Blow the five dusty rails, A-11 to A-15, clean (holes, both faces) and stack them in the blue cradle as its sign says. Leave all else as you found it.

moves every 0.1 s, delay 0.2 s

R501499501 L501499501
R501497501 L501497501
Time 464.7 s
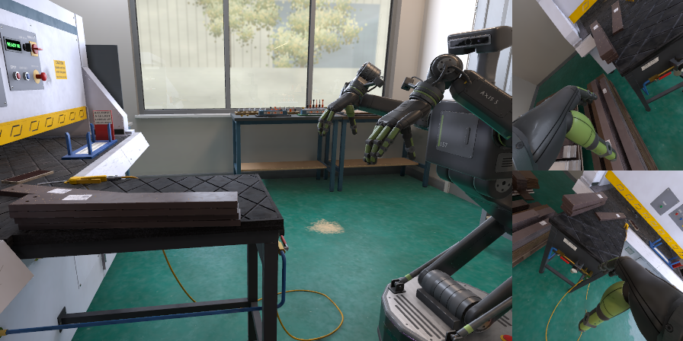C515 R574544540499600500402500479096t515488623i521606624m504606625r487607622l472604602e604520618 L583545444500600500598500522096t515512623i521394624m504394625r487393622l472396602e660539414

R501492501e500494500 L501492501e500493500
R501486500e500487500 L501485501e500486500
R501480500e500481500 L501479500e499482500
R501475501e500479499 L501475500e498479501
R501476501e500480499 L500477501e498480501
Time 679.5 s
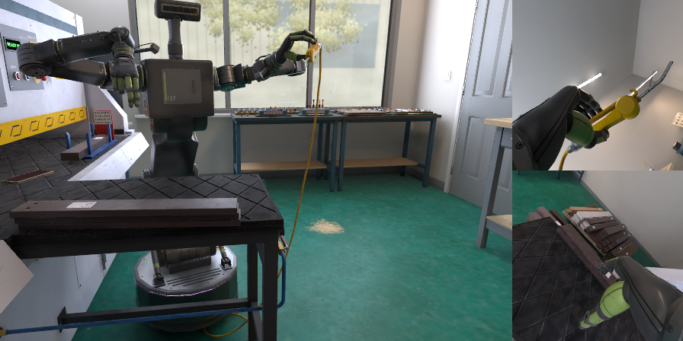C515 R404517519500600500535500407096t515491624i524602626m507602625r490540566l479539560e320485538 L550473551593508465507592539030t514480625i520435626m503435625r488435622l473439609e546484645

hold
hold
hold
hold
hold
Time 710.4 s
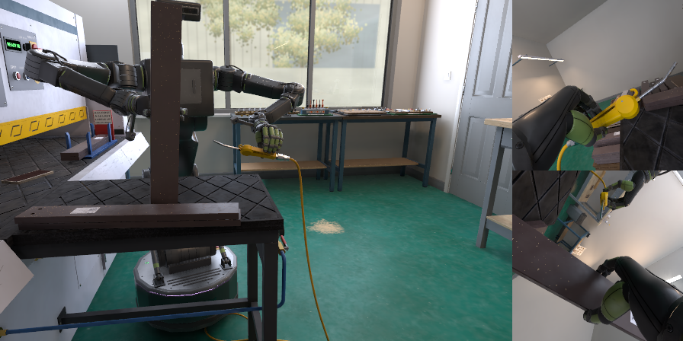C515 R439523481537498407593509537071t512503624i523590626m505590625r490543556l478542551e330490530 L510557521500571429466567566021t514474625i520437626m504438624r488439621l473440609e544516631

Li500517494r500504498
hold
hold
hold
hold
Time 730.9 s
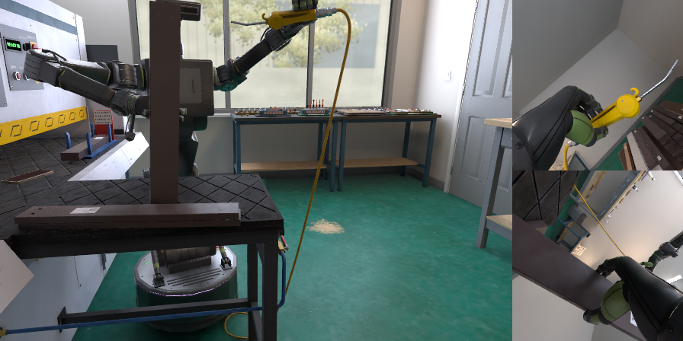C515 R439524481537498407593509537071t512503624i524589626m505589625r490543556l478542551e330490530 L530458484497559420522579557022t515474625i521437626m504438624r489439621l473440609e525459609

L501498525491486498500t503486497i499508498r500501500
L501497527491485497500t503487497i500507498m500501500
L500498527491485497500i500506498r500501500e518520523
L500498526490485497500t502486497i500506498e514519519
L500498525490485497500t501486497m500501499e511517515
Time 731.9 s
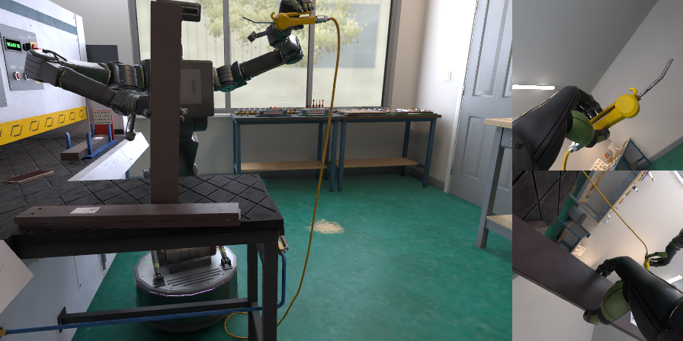C515 R439524482537498407593509537071t512503624i524589626m505589625r490543556l478542551e330490530 L534455508542531415506593537028t516479625i521436626m503436625r488437622l473440609e540472631

L499499500r500502499
hold
hold
hold
L499498501
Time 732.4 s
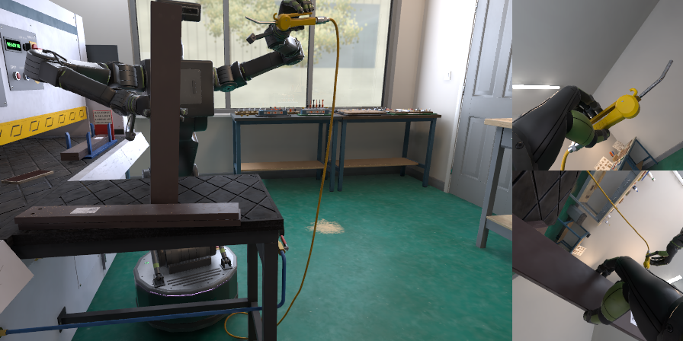C515 R439524482537498407593509537071t512503624i524589626m505589625r490543556l478542551e330490530 L534455509544531415506593536028t516479625i521436626m503436625r488437622l473440609e540472630

Rt505527499i499489500m501488499 Lt499486498r500501500
hold
hold
Rt506528498i499488500m500487498
Rt506531497i499487500m500486498
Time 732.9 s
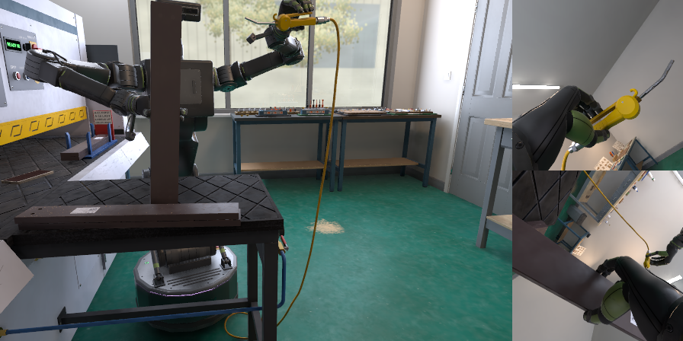C515 R439524482537498407593509537071t512503624i523589626m506589625r490543556l478542551e330490530 L534455509544531415506593536030t515480626i521436626m503435625r488436622l473440609e540472631

Rt506534496i499485499m500484497
R499500502m501484498 L499499502500499499500
R499495502t506533497 L500500504
R499488501t505531497i499486500m500485498 L501501507500497498500
R500480500501501500500t504530497i499487500m500486498 L502503512500495497500
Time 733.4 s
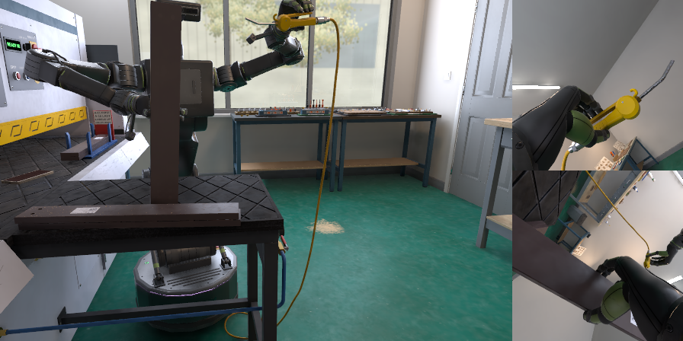C515 R439523482537499407593509537071t514503624i524589625m506589625r490543556l478542551e330490530 L535456509544530416506593537030t515480626i521436626m503435625r488436622l473440609e541472631

R500476498502502498500t500528497m499487498 L503504517500493497500
R500479495504504496500t496527498i499487500 L504505520499491497500
R499484490507508495500t494525498i499488500m500488499 L505506520499491496500
R500489486510510494500t494524498m500489499 L505508518500491496500
R500492483511511493500t494523498i499489500e515489495 L505507518500491496500
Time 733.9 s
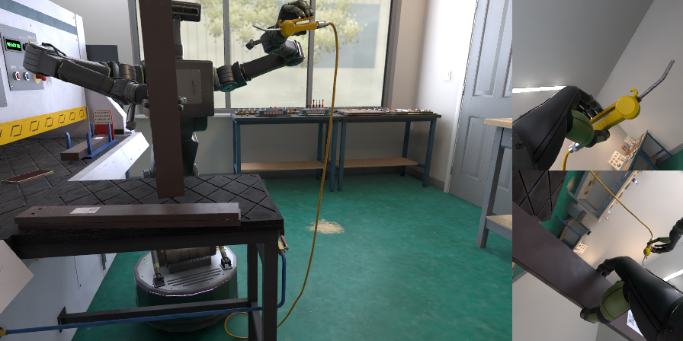C515 R439515479531504405595503531071t518503624i524590625m506589625r490543556l478542551e331484531 L537459517557527422506593536029t515480626i521436626m503435625r488436622l473440609e542474635

R500492483511512492500t496522499e514490495 L505507518500491496500
R498492485511512492500t498522499e513491496 L504506519500491496500
R497493488512512492500i499490500e512492497 L504507520500491496500
R496494488512512492500t499525498i499489500e512493497 L505506521500491496500
R495495489512512492500t499526498m499488498e511493498 L506507521500490495500
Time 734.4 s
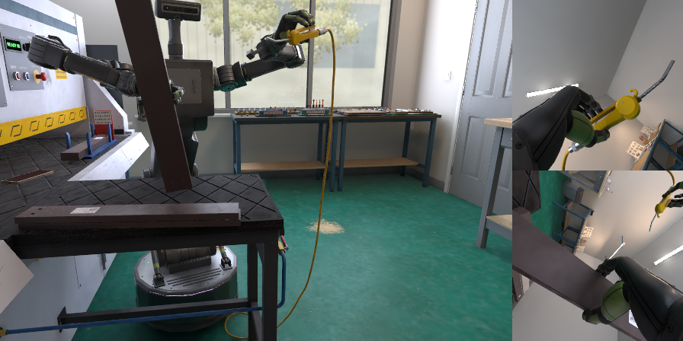C515 R438513469512522403598484509072t514503624i524590625m507589626r490543556l478542551e337479529 L541463527571522433507592538029t515480626i521436626m503435625r488436622l473440609e543476639

R495495490511512492500t498526498e510493498 L506507520500490495500
R495496492511512492500e509494498 L505507519500491496500
R495496494511512492500e509495498 L504506518500491497500
R493499497512512492500e508495499 L504506516500492497500
R493500499512512492500 L504505515500493496500
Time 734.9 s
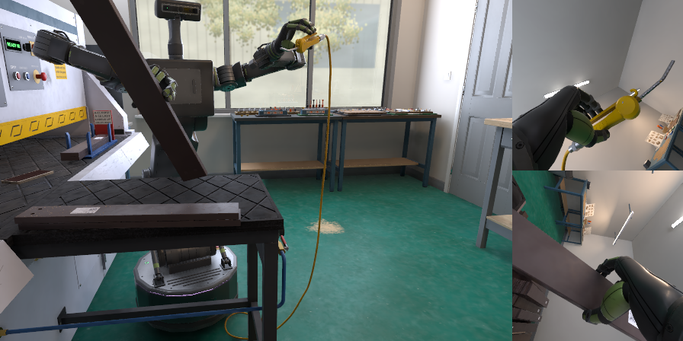C515 R435512464496543410594471482071t514503624i524590625m507589625r490543556l478542551e342476528 L545468538583516447507592539029t515480626i521436626m503435625r488436622l473440609e544478641

R494500500511511493500 L504504514500493496500t499485497r500503499
R494501501511511493500 L503505513500493497500
R494503502512512492500t498525499m500488499 L502504512500494498500
R494504505512512492500 L502503511500495498500e500499501
R495505508511512492500 L502502510499496498500
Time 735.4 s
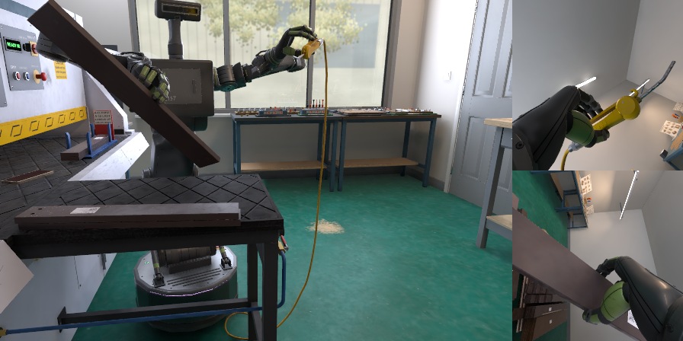C515 R432515464486563424582465455071t514503624i524589625m507589625r490543556l478542551e345474527 L548471545590512457507592540029t514480626i521436626m503435625r487436622l473440609e545480643

R495505511511512493500t499526498 L501501508499496498500
R496505512512512493500t500529497i499488500m499486498 L501501507500497499500
R497505513512512492500t500531497i499486500m499485498e507497499 L501500506500497499500
R498506515512512492500e507497499 L501500506
R499506518511512493500t500530497i499487500e507500498 L500500503500499499500
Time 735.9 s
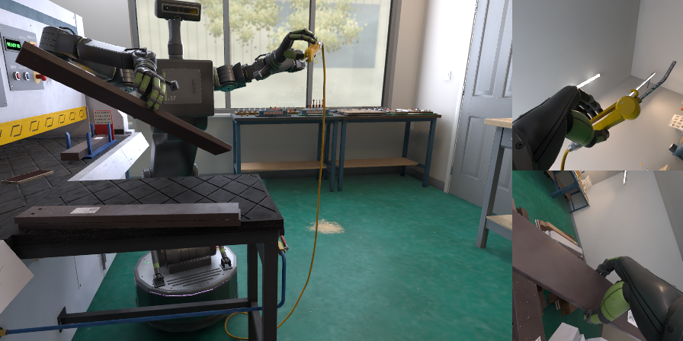C515 R429520470482581444564467431071t513503624i524589625m507590626r490543556l478542551e348474526 L549472549593509464507592539029t514480626i521436626m503435625r487436622l473440609e545480643

R500507521511512493500e508500498 L499499502
R502507523512512492500e508500498
R502507523512512492500t501529497m499486498e508500498
R503507525512511493500e508500498 L499498501
R505506527512511493500e509500498
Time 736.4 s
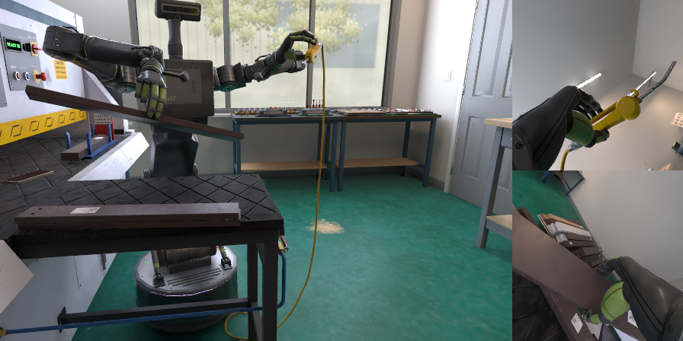C515 R431525481485593467542476412071t513503624i524589625m507590626r490543556l478542551e351474526 L550473550593508464507592540029t514480626i521436626m503435625r487436622l473440609e545481644

R507505529512512492500t501527498i499488500e511500498
R509505530511512492500e512500498
R509504530511511493500t501526498m500487498e512500498
R508503527510510494500t501525498i499489500
R506502521508508495500
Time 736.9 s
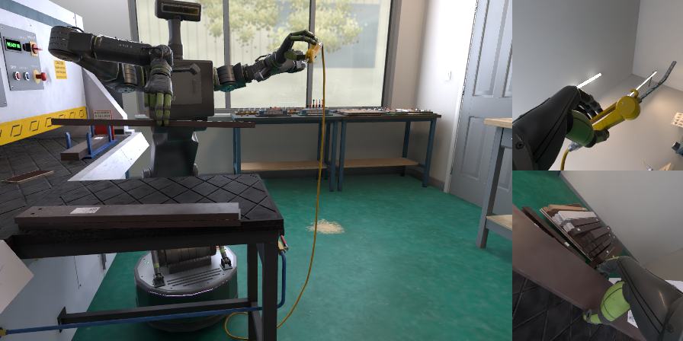C515 R435530497494599491520492402071t513503624i524589625m506590626r490543556l478542551e356474524 L550473550593508464507592540029t514480626i521436626m503435625r487436622l473440609e545481644

R503501514505505497500
R501499508503502498500
hold
hold
hold
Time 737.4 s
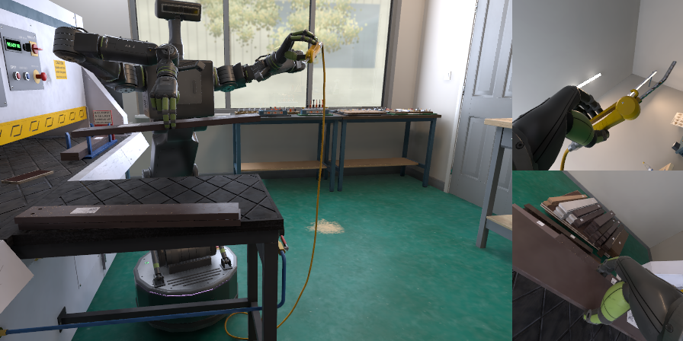C515 R438532504500600500511500401071t513503624i524590625m507590626r490543556l478542551e358475524 L550473550593508464507592540029t514480626i521436626m503435625r487436622l473440609e545481644

hold
L498498501
hold
Rt502524498m499488498 L497498501
hold
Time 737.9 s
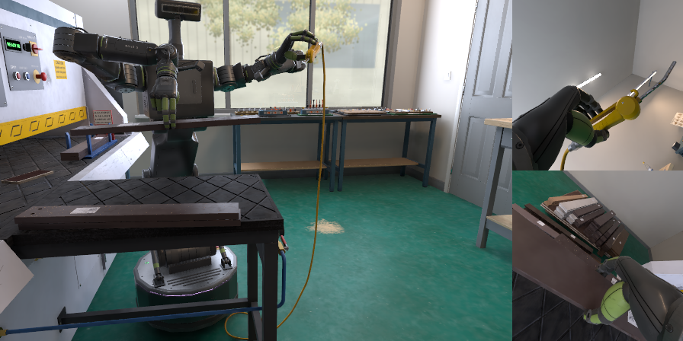C515 R438532504500600500511500401071t513503624i524590625m507590626r490543556l478542551e358475524 L550473550593508464507592540029t514480626i521436626m503435625r487436622l473440609e545481644

L498498501
hold
Rt501522499i500490500m500489498
Ri500491501 B499500496
Rt501521500m500490499 B496499490
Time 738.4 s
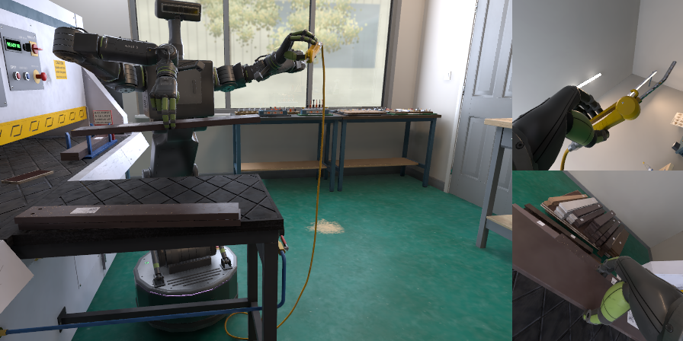C515 R438532504500600500511500401071t513503624i524590625m506590625r490543556l478542551e358475524 L550473550593508464507592540029t514480626i521436626m503435625r487436622l473440609e545481644

Rt501520500 B493498483
Rt501523499i499489500m500488499 B490497476
Rt501530497i499486499m500484497 B487496469
Rt502535495i498483499m499482497 B484496462
B482495455
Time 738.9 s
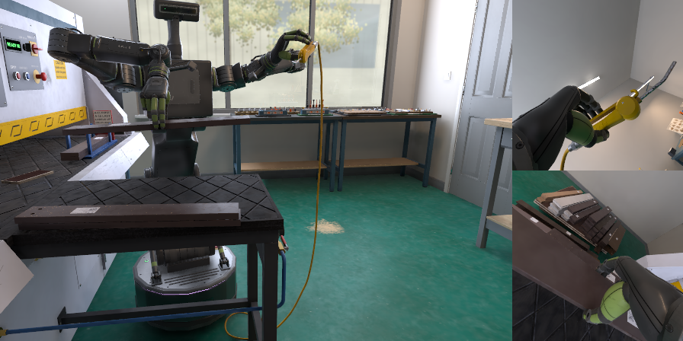C515 R426532506500600500504500400071t513503624i524590626m507590626r490543556l478542551e348475531 L541473544590508458510592539029t514480626i521436626m503435625r487436622l473440609e542481638

Rt502534496i499484500 B479495449
Rt502531497i499485500m500484498 B477494444
Rt502528498i499486500m500485498 B475494440
Rt502527498i499487500m500486498 Li500505498m501501500 B473494435
Rt501526498i499488500m500487498 B471494430
